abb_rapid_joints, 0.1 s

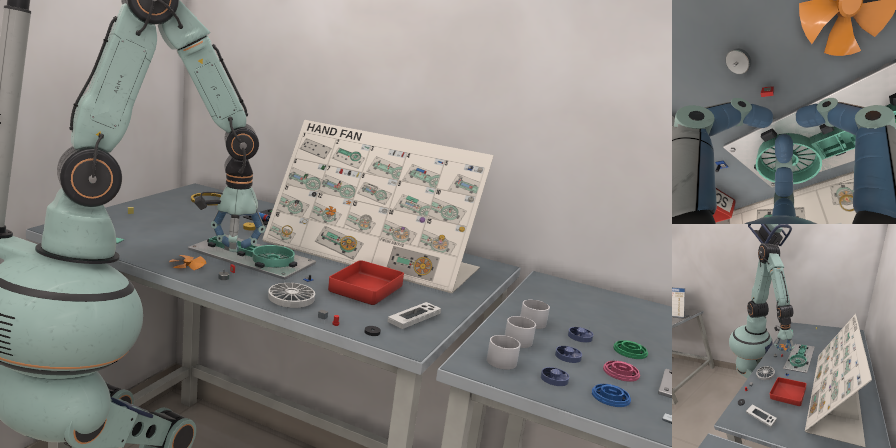R joints 38 5 138 14 29 -79, 222 -188 51, 0 0 -100, 87 49 0, 25, tips 0 -20 132, 18 10 133, -18 10 132. Torso joints 168. Base. Camera -1092 -1137 646, 84 44 -30, 49 -87 9
MoveAbsJ [37.8,4.7,138.2,13.9,29.2,-78.6], vmax, fine, tool0;
g_MoveTo 24.9;
Set_thumb [0.0,-20.1,132.4];
Set_index [18.0,10.4,132.7];
Set_middle [-17.7,10.2,132.4];
Set_torso [167.9];
Set_base [0.0,0.0,0.0];

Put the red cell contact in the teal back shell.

MoveAbsJ [40.1,5.9,138.6,15.2,27.9,-88.2], vmax, fine, tool0;
g_MoveTo 24.6;
Set_thumb [0.0,-20.3,132.4];
Set_index [18.0,10.3,131.9];
Set_middle [-17.8,10.2,132.3];
Set_base [0.1,0.1,0.0];
